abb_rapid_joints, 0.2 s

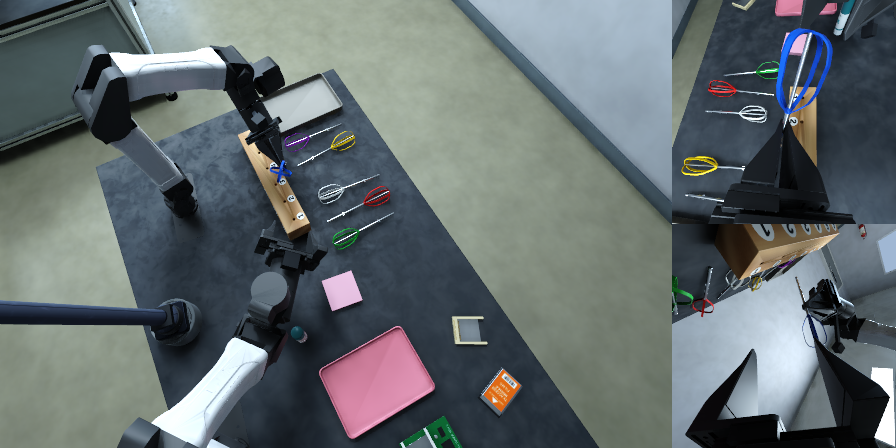R joints 49 -2 142 -44 77 19, 312 72 153, 46 88 -10, -82 47 34, 75. L joints -18 -2 118 65 44 71, 337 234 153, 22 -68 -70, -97 -8 -23, 5. Camera 327 -227 851, 10 37 -92, 95 -32 -2
T_ROB_R: MoveAbsJ [49.1,-1.5,141.8,-44.2,76.8,18.7], vmax, fine, tool0;
T_ROB_R: g_MoveTo 75.0;
T_ROB_L: MoveAbsJ [-18.5,-2.2,117.8,64.6,44.4,70.9], vmax, fine, tool0;
T_ROB_L: g_MoveTo 4.7;

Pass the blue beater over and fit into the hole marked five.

T_ROB_R: MoveAbsJ [52.0,6.5,140.4,-57.5,77.0,17.5], vmax, fine, tool0;
T_ROB_L: MoveAbsJ [-19.8,-8.6,124.1,61.5,41.1,79.2], vmax, fine, tool0;
T_ROB_L: g_MoveTo 0.0;
